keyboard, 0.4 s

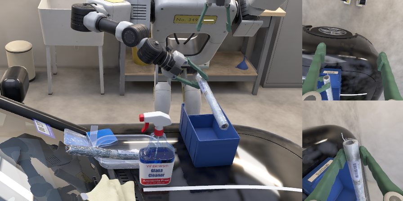R 241 694 1274, 85 52 11, 52 -86 1, 32. L 312 570 1536, 0 100 0, 99 0 11, 124. Camera 882, 3 53 85, 100 -6 0

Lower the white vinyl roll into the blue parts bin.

R> d5 w3 i1 e1 l1 x30
